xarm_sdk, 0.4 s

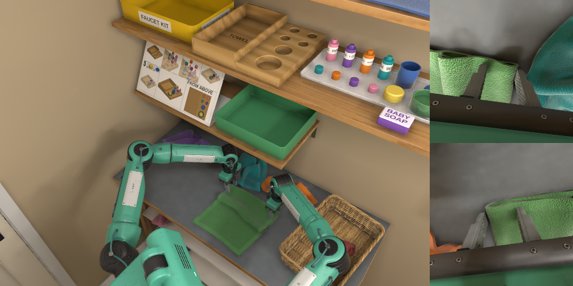R 675 -7 21, 0 7 -100, -100 4 1, 46. L 674 224 24, -1 -7 -100, 100 -1 -1, 44. Base. Camera -155 -385 1362, 54 45 -71, 61 -79 -4
right.set_servo_cartesian([675.2, -7.1, 21.2, 179.6, 3.8, -92.6])
right.set_gripper_position(353)
left.set_servo_cartesian([674.0, 224.1, 24.1, -179.5, 4.2, 89.7])
left.set_gripper_position(341)
base.move(0.0, 0.0, 0.0)

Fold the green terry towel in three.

right.set_servo_cartesian([675.8, -7.1, 19.6, 179.6, 3.8, -92.5])
left.set_servo_cartesian([674.0, 224.4, 20.7, -179.5, 4.2, 89.7])
base.move(0.0, 0.2, 0.0)
